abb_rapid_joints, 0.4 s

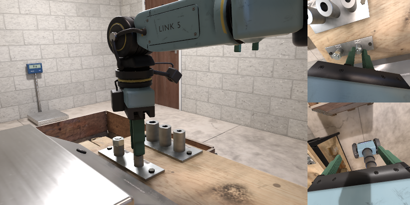R joints 104 1 -85 79 -77 98 -101, 416 67 216, 0 0 -100, 0 -100 0, 110. L joints 17 89 -23 86 90 -84 -122, 345 611 49, 1 0 -100, -88 47 -1, 21. Torso joints 295. Camera -22 892 251, 72 -65 -24, -67 -74 -3
T_ROB_R: MoveAbsJ [104.4,1.1,-84.9,78.6,-76.9,98.0,-101.0], vmax, fine, tool0;
T_ROB_R: g_MoveTo 110.0;
T_ROB_L: MoveAbsJ [17.1,89.3,-22.7,85.9,89.8,-84.0,-121.8], vmax, fine, tool0;
T_ROB_L: g_MoveTo 20.8;
Set_torso [294.6];

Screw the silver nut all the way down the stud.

T_ROB_L: MoveAbsJ [17.1,89.1,-22.6,86.0,89.7,-84.1,-158.8], vmax, fine, tool0;
T_ROB_L: g_MoveTo 10.9;
